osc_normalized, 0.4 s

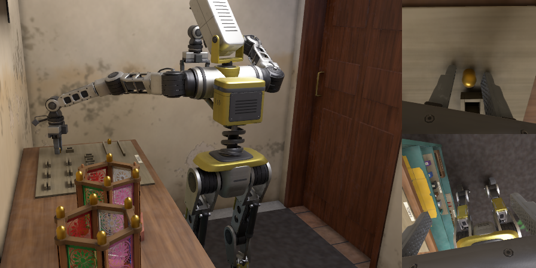R 341 9 331, 0 0 -100, 0 -100 0, 110. L 408 631 24, 0 -1 -100, 95 -30 0, 36. Base. Camera -1346 734 633, 87 -39 -30, -41 -91 3

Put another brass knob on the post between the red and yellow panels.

[0.000, 0.000, 0.000, 0.000, 0.000, 0.000, -1.00, 0.000, 0.000, -0.002, 0.000, 0.000, 0.000, 1.00, 0.000, 0.000, 0.000]
